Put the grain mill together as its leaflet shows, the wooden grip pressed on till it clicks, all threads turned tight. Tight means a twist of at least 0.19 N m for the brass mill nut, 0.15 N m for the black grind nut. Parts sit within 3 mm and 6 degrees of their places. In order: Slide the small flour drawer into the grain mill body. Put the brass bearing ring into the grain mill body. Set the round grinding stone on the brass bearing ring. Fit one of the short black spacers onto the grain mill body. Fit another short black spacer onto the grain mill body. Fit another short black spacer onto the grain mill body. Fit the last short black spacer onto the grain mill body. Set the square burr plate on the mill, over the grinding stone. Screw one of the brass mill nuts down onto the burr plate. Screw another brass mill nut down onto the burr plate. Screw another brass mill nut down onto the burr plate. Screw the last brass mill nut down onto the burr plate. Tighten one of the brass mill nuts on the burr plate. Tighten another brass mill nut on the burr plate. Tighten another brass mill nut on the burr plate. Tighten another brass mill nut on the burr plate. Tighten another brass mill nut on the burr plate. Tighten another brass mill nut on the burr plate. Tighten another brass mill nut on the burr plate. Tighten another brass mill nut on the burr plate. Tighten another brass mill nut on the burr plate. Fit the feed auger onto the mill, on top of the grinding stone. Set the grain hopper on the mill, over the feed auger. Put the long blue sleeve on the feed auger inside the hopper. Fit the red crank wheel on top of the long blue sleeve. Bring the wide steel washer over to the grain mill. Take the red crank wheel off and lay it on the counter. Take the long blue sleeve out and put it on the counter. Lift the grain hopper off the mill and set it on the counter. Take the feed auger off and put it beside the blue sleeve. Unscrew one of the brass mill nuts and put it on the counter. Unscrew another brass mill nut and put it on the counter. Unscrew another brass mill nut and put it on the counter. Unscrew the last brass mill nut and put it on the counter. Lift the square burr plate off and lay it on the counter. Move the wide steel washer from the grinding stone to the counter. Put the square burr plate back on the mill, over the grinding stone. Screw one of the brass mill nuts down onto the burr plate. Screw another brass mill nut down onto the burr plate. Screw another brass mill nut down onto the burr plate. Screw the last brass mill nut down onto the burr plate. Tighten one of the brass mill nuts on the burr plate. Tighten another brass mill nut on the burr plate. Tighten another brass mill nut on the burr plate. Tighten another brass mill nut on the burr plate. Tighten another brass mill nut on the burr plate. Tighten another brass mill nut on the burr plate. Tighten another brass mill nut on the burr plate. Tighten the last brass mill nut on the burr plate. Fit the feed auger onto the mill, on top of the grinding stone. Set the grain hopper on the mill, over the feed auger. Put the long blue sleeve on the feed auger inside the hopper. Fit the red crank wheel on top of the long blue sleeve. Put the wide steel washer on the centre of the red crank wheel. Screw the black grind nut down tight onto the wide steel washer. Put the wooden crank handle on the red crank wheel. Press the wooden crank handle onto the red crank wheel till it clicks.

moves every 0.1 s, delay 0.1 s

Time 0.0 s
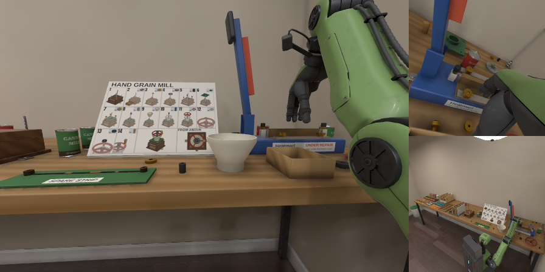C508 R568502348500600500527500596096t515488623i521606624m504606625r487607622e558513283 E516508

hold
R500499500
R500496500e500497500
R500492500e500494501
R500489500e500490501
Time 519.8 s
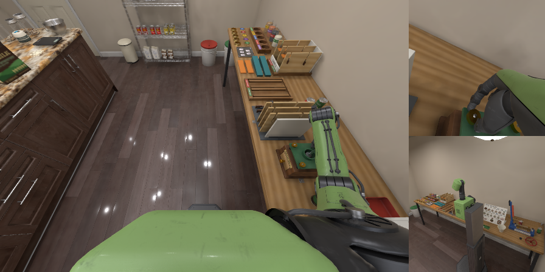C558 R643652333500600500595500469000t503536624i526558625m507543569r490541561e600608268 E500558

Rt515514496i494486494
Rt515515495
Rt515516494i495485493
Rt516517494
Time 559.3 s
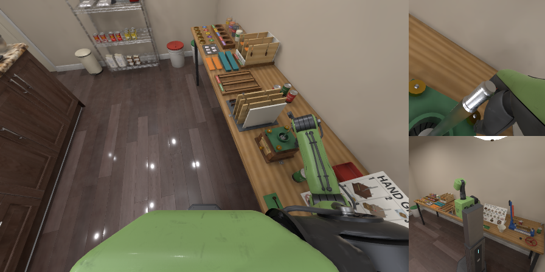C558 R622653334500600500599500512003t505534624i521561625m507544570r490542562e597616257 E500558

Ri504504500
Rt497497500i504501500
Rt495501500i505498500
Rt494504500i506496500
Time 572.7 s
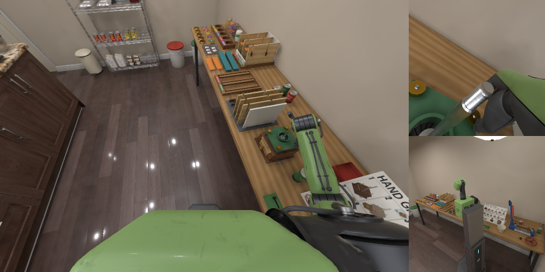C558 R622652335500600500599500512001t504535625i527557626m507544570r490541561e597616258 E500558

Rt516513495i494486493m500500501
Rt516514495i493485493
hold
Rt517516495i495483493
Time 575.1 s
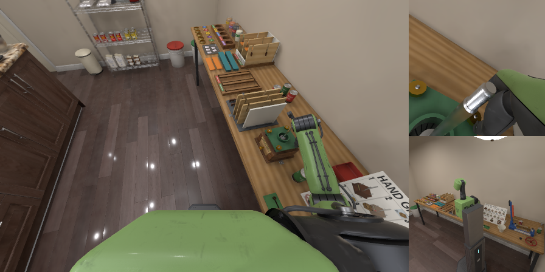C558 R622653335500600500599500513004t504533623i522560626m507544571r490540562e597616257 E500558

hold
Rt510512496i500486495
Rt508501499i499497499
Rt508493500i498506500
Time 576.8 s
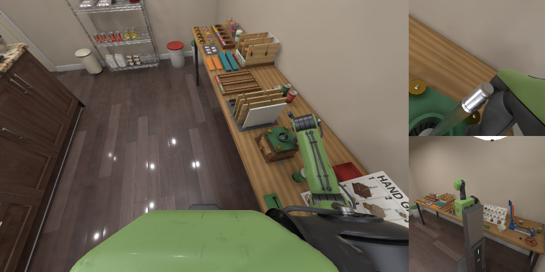C558 R622652335500600500599500512019t515523624i515570626m506544574r490540566e597616258 E500558

R500485500500505500500
R495480500
R485482499499498500500
R477488497499491500500
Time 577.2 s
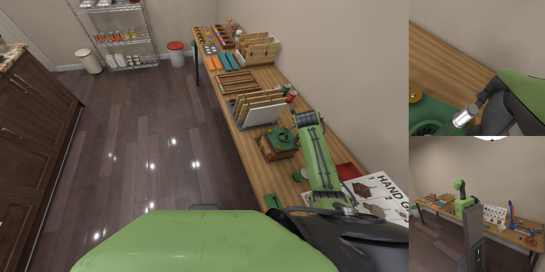C558 R622647335500600500600500507019t515523624i515571626m506544574r490540566e597615260 E500558

R473496496499487500500
R472501495499485500500
R472503494500484500500
R472503494500484500500
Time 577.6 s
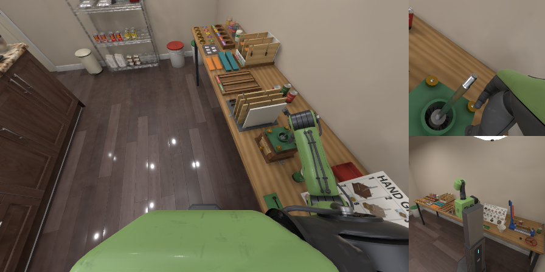C558 R612644333500600499597500523019t515523624i515571626m506544574r490540566e596617256 E500558

R473502494500485500500
R475501494500487500500
R479500495500489500500
R485500496500492500500
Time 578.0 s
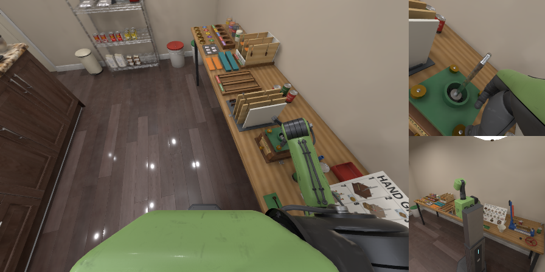C558 R601645330500600500590500544019t515523624i515571626m506544574r490540566e593620250 E500558

hold
hold
hold
hold
R499509500500498500500
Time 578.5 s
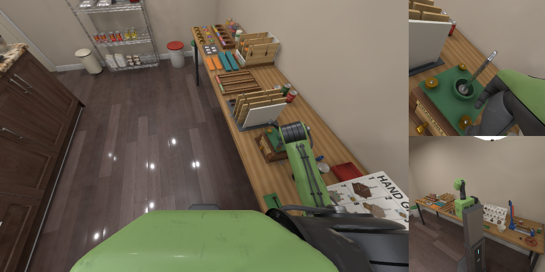C558 R597645329500600500586500550019t515523624i515571626m506544574r490540566e592621248 E500558

R499517499500495500500
R500519499500495500500
R500515500501496500500
R499509500500497500500
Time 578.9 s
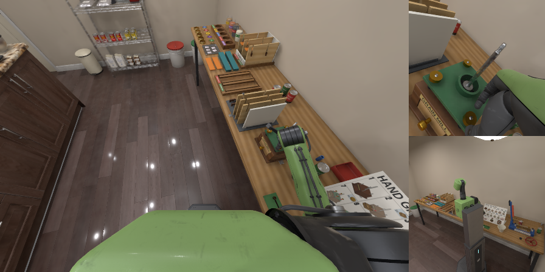C558 R597650329500600500584500555019t515523624i515571626m506544574r490540566e591622245 E500558

hold
hold
hold
Rt500505500i500494500
hold
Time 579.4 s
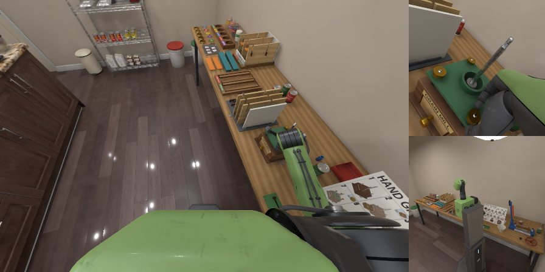C558 R597652329500600499582500557019t515523624i515571626m506544574r490540566e591623244 E500558

R500500500t500505500i500494500
Rt500504500i500494500
Rt500504500i501494500
Rt500501500i500497499
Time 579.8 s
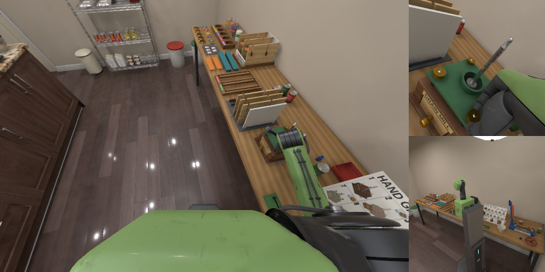C558 R597652329500600500582500557011t515528624i515565626m506544574r490540566e591623244 E500558

Rt500506498i501491497m500500499r500500499
Rt501513496i502485495m500500497r500500497
Rt501517495i503482494
Rm500500497r500500497
Rt501517495i503482494m500500497r500500497
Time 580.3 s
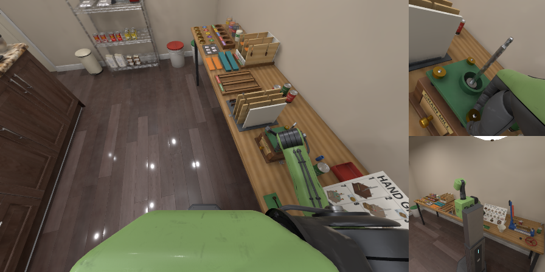C558 R597652329500600500582500557008t515530624i515563626m506544572r490540563e591623244 E500558

Rm500500497
Rm500500497r500500497
hold
Rm500500497r500501497
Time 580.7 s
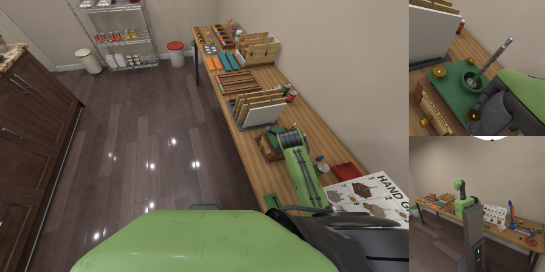C558 R597652329500600500582500557008t515530624i515562626m506544568r490540560e591623244 E500558

hold
Rm500500497r500501498
hold
Rm500500497r500501499
hold
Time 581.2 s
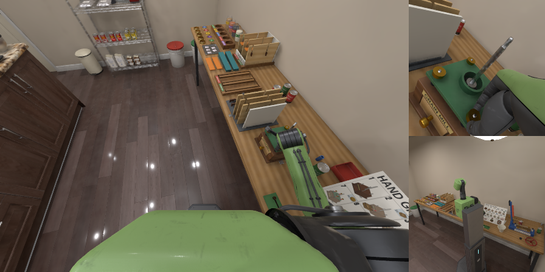C558 R597652329500600500582500557008t515530624i515562626m506544565r490542557e591623244 E500558

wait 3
Rt501509497i502491497m500500501r500500501
Rt500496500i500504500m500500502r500499502
Rt498495500i501505500m500500503r500499503
Rt493497500i506503500m500500503
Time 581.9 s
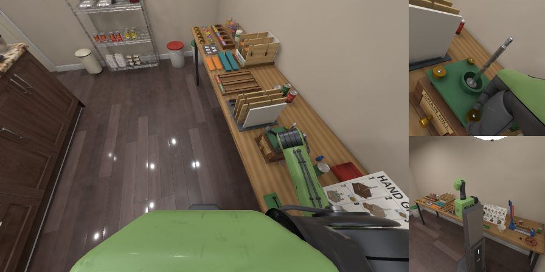C558 R597652329500600500582500557011t515528624i516565626m506544564r490542558e591623244 E500558

Rt488502500i511498500m500500503r500500502
Rt487506500i513494500r500500502
Rt491508500i509493500
Rt500510500i501490499m500500501
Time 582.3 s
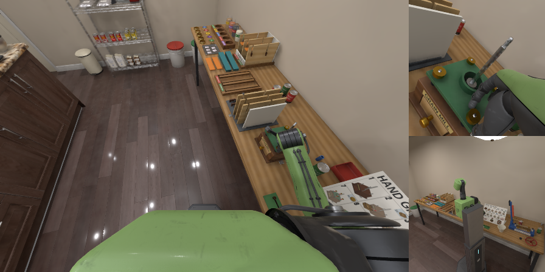C558 R597652329500600500582500557007t501531624i530562626m506544567r490541561e591623244 E500558

Rt509514498i494485496r500500501
Rt513516497i491483494m500500501
Rt515510499i493486495
Rt514510498m500500501
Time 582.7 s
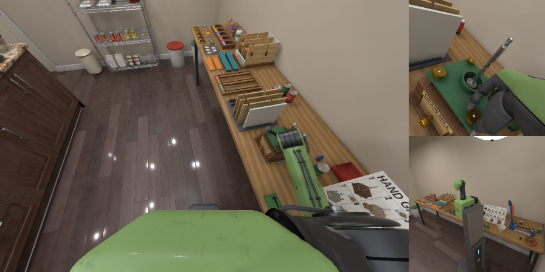C558 R597652329500600500582500557001t504535625i527558626m506544569r490541562e591623244 E500558

Rt514511497i494486494r500500501
Rt514513496
Rt514514495i493485493
Rt515515495
Rt515516495i495484493
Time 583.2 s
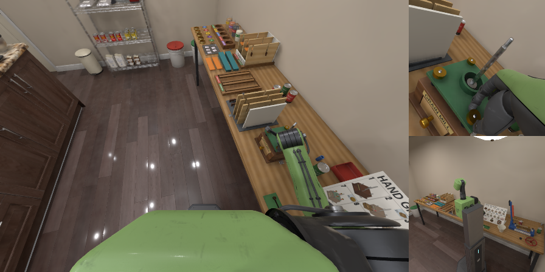C558 R597652329500600500582500557003t505534624i524560626m506544569r490541563e591623244 E500558

Rt516517494m500500501
R500499498500501500500
Rt510497501i497501500
Rt507493501i498504500
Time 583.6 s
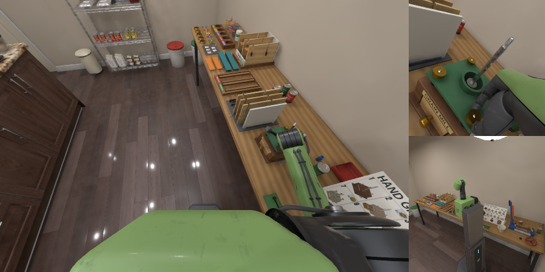C558 R597653329500600499582500557005t508533623i517562626m506544570r490541563e591622244 E500558

Rt505492501i500505500
Rt499496500i504503500
Rt491501500i510499500
Rt486505500i512495500
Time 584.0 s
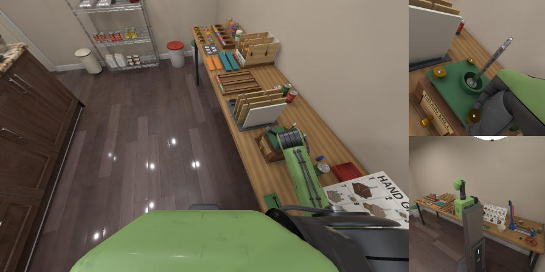C558 R597652329500600500582500557015t514526625i517567626m506544570r490541563e591622243 E500558

Rt488507500i511493500
Rt496509500i504492499
Rt506513499i496487497
Rt513517497i492483494
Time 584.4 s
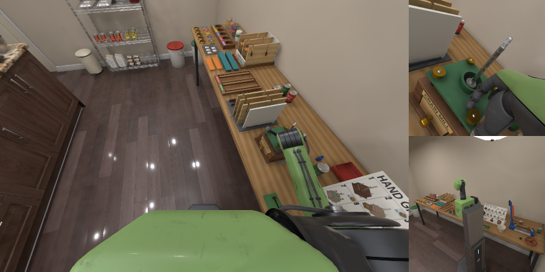C558 R597652329500600500582500557005t500532625i530560626m506544570r490541563e591622244 E500558

Rt515511498i492486495
hold
Rt514511497
Rt514513496
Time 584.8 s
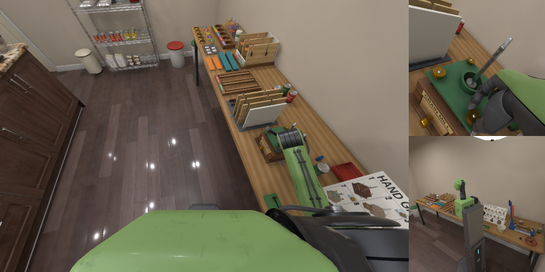C558 R597652329500600500582500557002t505535625i526559626m506544570r490541563e591622244 E500558

Rt514514495i495485493
Rt514515495i494484493
Rt514516494
Ri496483493
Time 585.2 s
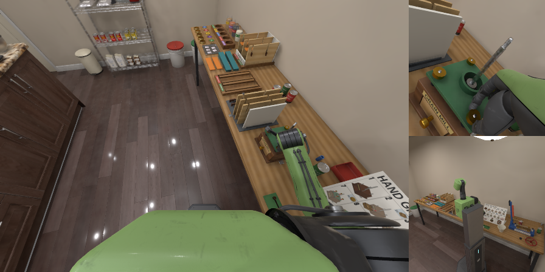C558 R597652329500600500582500557005t506533624i521561626m506544570r490541563e591622243 E500558

Rt515518494
Rt511517495
Rt508509497i501490496
Rt505497500i500501499
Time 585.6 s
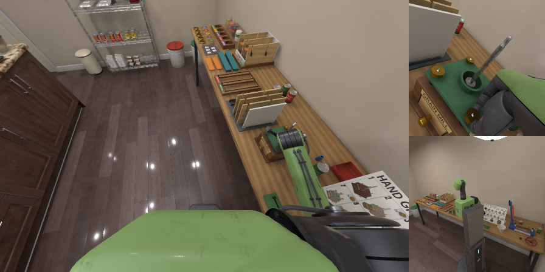C558 R597653329500600500582500557005t510533624i516562626m506544570r490541563e591622244 E500558

Rt505492501i499505500
hold
R499499501i500503500
hold
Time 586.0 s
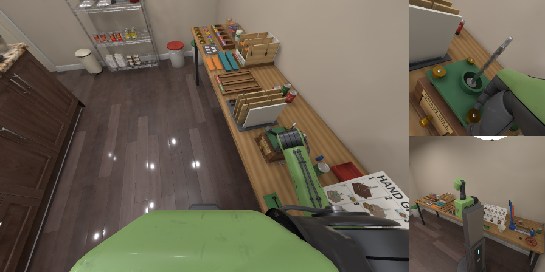C558 R597652329500600500582500557014t514526624i515566625m506544570r490541563e591622244 E500558

hold
hold
Rt500501500m500500502r500499502
Rr500499503
Rt500499500i499502500m500500502r500499503
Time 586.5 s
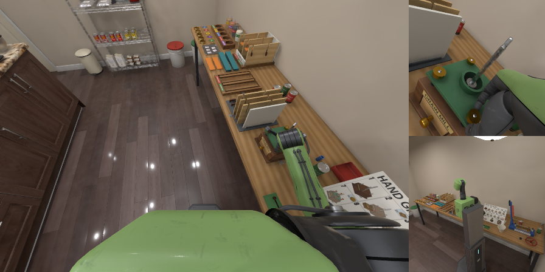C558 R597652329500600500582500557015t515526625i516568625m506544571r490540564e591623244 E500558

Rt500497500i499503500m500500502
R500499500
R500498500m500500502
R500496500500501500500
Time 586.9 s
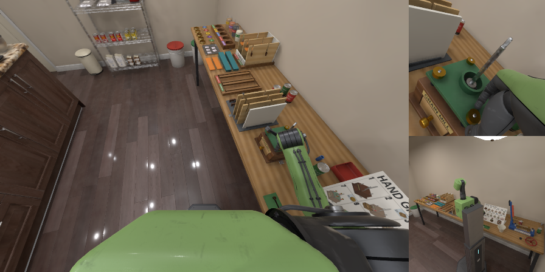C558 R597652329500600500582500557019t515523625i515570625m507544573r490540566e591622244 E500558

R500489500500503500500
R500478501500506500500
R500464503501509500500
R500454506503509500500
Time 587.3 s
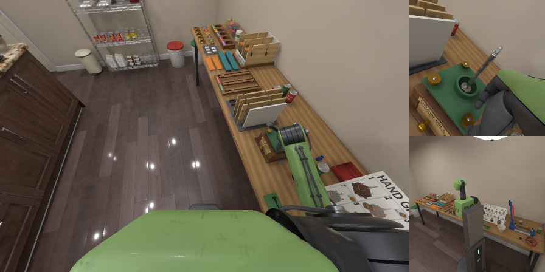C558 R597643329500600501587500550019t515523625i515571625m507544574r490540566e592621249 E500558

R499451512506507499500
R499452518509503499500
R499453523510500499500
R499455525511497498500
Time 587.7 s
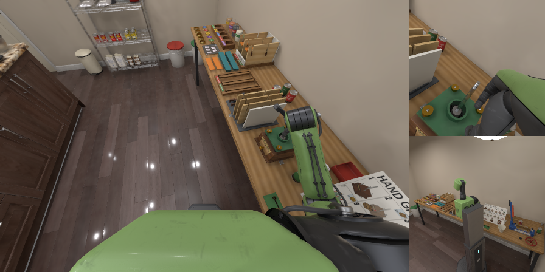C558 R597625335501599510590494544019t515523625i515571625m507544574r490540566e593618258 E500558

R498474527507493498500
R497500529501488498500
R495525527495486499500
R494541522492485499500
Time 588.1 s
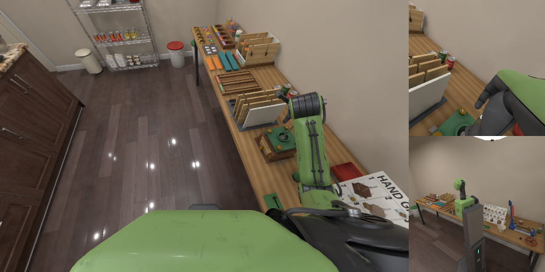C558 R596618347502599517583490554019t515523625i515571625m507544574r490540566e592616267 E500558

R493549517491486499500
R492549512492487500500
R492542508493489500500
R493533505495491500500
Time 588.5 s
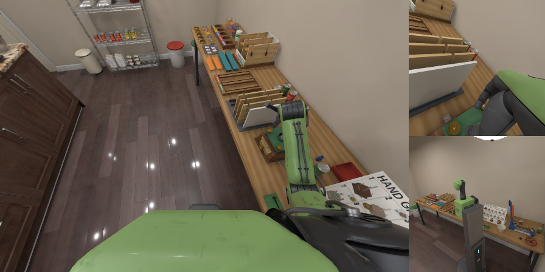C558 R593638353500600504571497570019t515523625i515571625m507544574r490540566e584621267 E500558

R495520503497494500500
R497509501
hold
hold
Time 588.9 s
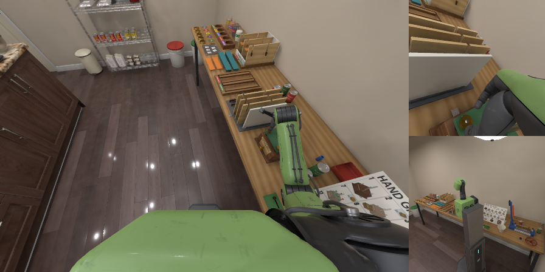C558 R591645354500600500566500575019t515523625i515571625m507544574r490540566e581623266 E500558

R500508500500499500500
R500517500500498500500
R500519499500498500500
R500514500500498500500
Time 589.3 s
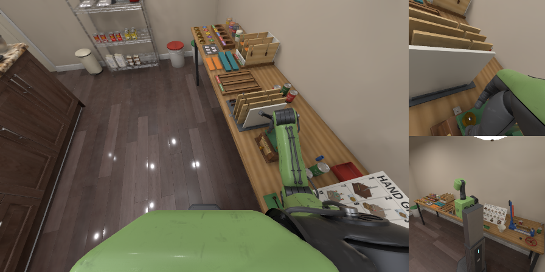C558 R591649354500600500565500576019t515523625i515571625m507544574r490540566e580624265 E500558

R500508500
hold
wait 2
Rt500506500i500495500
hold
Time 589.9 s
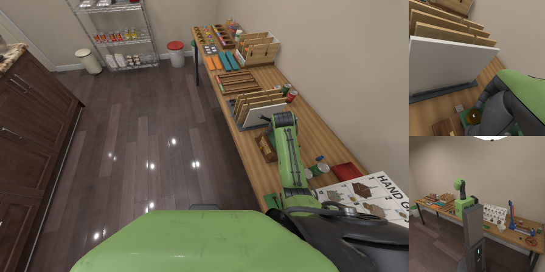C558 R591652354500600500564500577019t515523625i515571625m507544574r490540566e580624264 E500558

Rt500506500i500494500
Rt500505500i501494500
Rt500505500i501494500
Rt500501499i500498499
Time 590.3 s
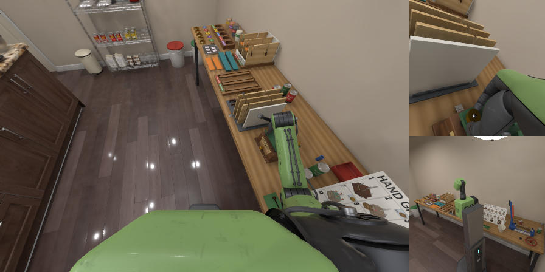C558 R591652354500600500564500577011t515529625i515565626m507544574r490540566e580624264 E500558

Rt501507498i501492498m500500499r500500499
Rt501514495i502486495m500500497r500500497
Rt502518494i503483494
Rm500500497r500500497
Rm500500497r500500497
Rm500500497
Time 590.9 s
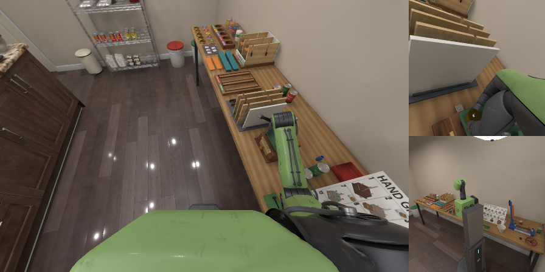C558 R591652354500600500564500577008t515530624i516563625m507544571r490540562e580624263 E500558

Rm500500497r500500497
hold
Rm500500497r500501497
hold
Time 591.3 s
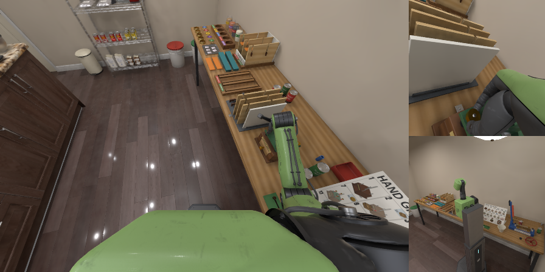C558 R591652354500600500564500577008t515530624i516563625m507544568r490540559e580624263 E500558

Rm500500497r500501498
hold
Rm500501497r500501499
hold
hold
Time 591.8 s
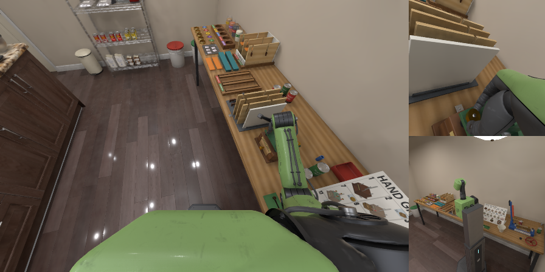C558 R591652354500600500564500577008t515530624i516563625m507544564r490542557e580624263 E500558

Rr500501499
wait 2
Rt501509497i501491497m500500501r500499502
Rt500496500i500504500m500500502
Rt499496500i502505500m500500503r500499503
Rt493497500i506503500
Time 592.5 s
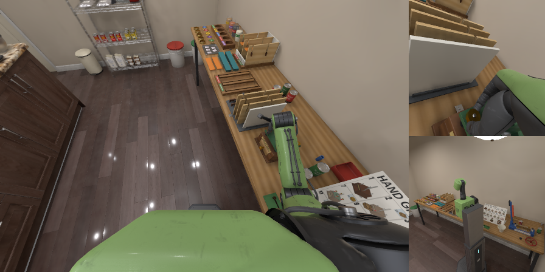C558 R591652354500600500564500577010t515529624i515564625m507545563r490542557e580624263 E500558

Rt488502500i511498500m500500502r500500502
Rt486506500i513494500m500500502r500500502
Rt491508500i509493500
Rt500510500i501490499m500500502
